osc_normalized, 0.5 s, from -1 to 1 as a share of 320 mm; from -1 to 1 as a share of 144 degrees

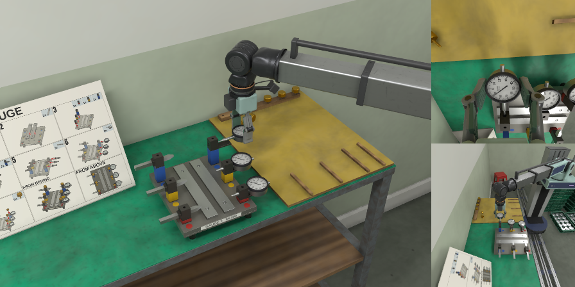R 548 -639 115, 0 0 -100, 2 100 0, 54. Base. Camera 1103 341 926, -35 -72 -60, -89 45 -3

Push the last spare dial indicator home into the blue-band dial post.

[0.081, 0.000, 0.000, 0.000, 0.000, 0.000, 0.06, 0.000, 0.000, 0.000]
